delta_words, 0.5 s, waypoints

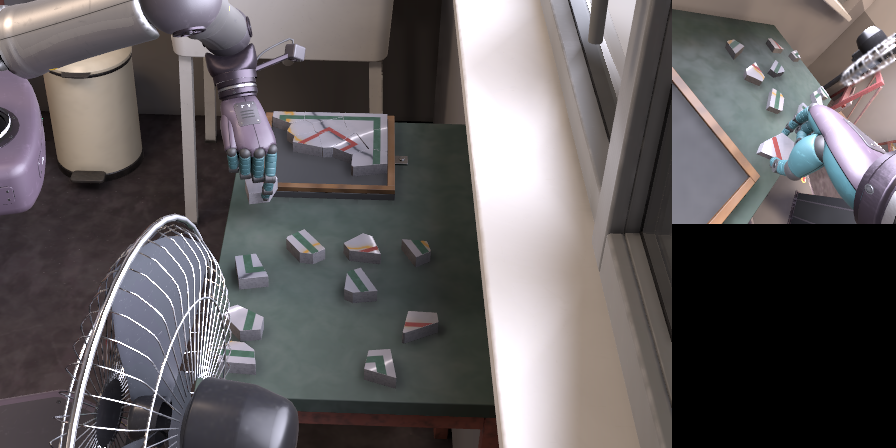R -107 994 1418, 0 100 -2, 33 -2 -94, 24, tips 15 19 124, 15 72 125, 7 44 63, -10 42 57, -22 41 52. Base. Camera 1052, 1 60 80, 100 -1 0

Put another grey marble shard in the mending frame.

R right 56 up 13 away 57 ccw 39 close 15t501517497i503484496m500501499r500501499l500501499 B500500500
